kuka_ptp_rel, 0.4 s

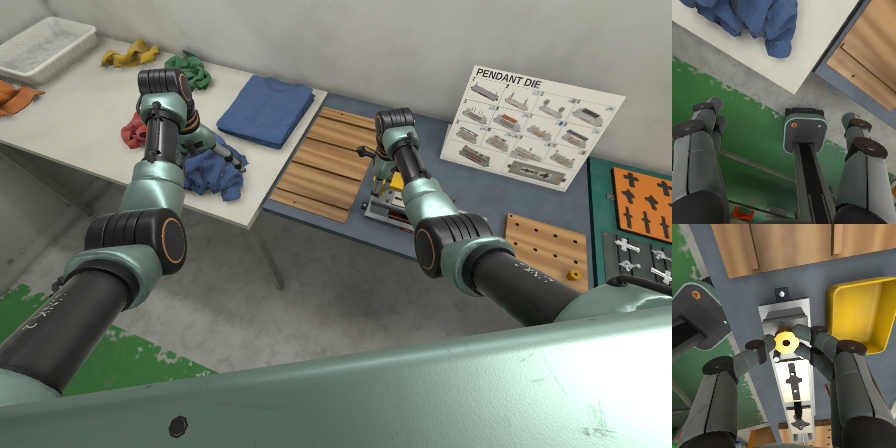R joints 40 -3 50 -3 -90 37, 615 -207 116, 0 0 -100, 82 -57 0, 17, tips 0 -17 145, 12 17 146, -12 18 146. L joints 51 0 49 0 -99 90, 657 238 219, 0 0 -100, 0 -100 0, 126, tips 0 75 145, 12 -74 147, -12 -74 147. Torso joints 863. Base. Camera 122 -9 807, 50 -7 -87, -14 -99 0

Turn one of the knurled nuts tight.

R: PTP_REL {A1 0.30, A2 0.01, A3 -0.50, A4 0.12, A5 0.15, A6 45.22}
R: GRIP(2.7)
L: PTP_REL {A1 -0.08, A2 0.00, A3 0.17, A4 0.00, A5 -0.08, A6 0.00}
